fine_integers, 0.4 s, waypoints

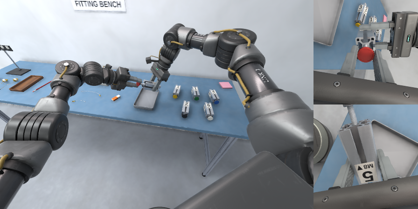R 660 -267 980, 8 44 -89, 100 2 10, 40. L 654 -183 1032, 6 -86 -50, -35 -49 80, 29. Camera 125 -36 1396, 65 -31 -69, -43 -90 0
66004,-26735,97997,-19558,-20438,-5567,3989,65375,-18272,103246,20779,-3434,2781,2878

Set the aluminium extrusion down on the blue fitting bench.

66019,-26824,98039,-19578,-20412,-5584,34,65456,-18306,103245,18306,-12074,7701,3978
